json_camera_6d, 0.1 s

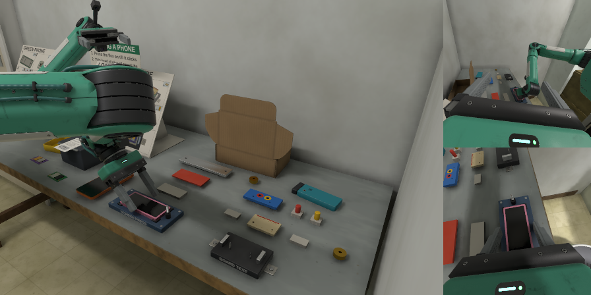R -202 134 811, 55 83 0, -54 36 -76, 68. L -345 -320 955, 56 44 -70, -83 26 -50, 110. Camera 517, 1 -90 -44
{"right": {"position": [-0.202, 0.134, 0.811], "rotation": [0.633, -0.417, -0.653, -0.543, 0.362, -0.758], "gripper": 0.068}, "left": {"position": [-0.345, -0.320, 0.955], "rotation": [0.041, -0.861, -0.506, -0.825, 0.256, -0.503], "gripper": 0.110}}

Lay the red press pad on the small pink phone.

{"right": {"position": [-0.199, 0.105, 0.821], "rotation": [0.632, -0.418, -0.653, -0.544, 0.362, -0.757], "gripper": 0.068}, "left": {"position": [-0.345, -0.320, 0.955], "rotation": [0.041, -0.861, -0.507, -0.825, 0.257, -0.503], "gripper": 0.110}}
